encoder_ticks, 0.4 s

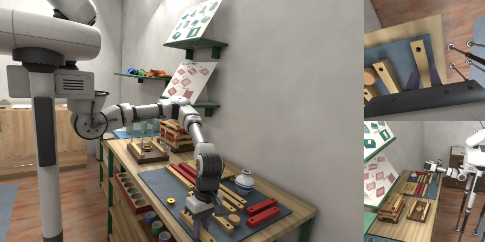R joints -2 100 105 116 88 73 -22, 502 -354 24, 0 0 -100, -100 0 0, 23. Torso joints 644. Base. Camera 116 -753 490, 55 80 -21, 83 -55 9
2027,3181,3243,3363,3046,2874,1799,23,644,0,0,2048

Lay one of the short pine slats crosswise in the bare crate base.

1942,3229,3190,3425,2996,2894,1765,14,644,0,0,2048
